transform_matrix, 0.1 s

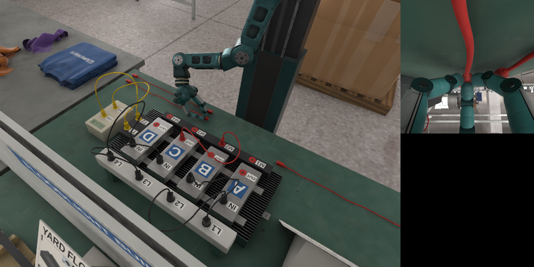R 233 -135 24, -1 78 -63, -87 31 39, 5, tips 0 -14 151, 13 8 151, -3 1 149. Base. Camera 902 279 769, -57 -36 -74, -56 83 3
matrix: -0.498 -0.867 -0.009 0.233 -0.549 0.307 0.778 -0.135 -0.672 0.392 -0.628 0.024; gripper: 0.005; thumb: 0.000 -0.014 0.151; index: 0.013 0.008 0.151; middle: -0.003 0.001 0.149
base: 0.000 0.000 0.000

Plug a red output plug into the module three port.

matrix: -0.497 -0.867 -0.010 0.232 -0.549 0.306 0.778 -0.145 -0.672 0.392 -0.629 0.040; gripper: 0.000; thumb: 0.000 -0.010 0.149; index: 0.007 0.004 0.148; middle: -0.002 0.002 0.150
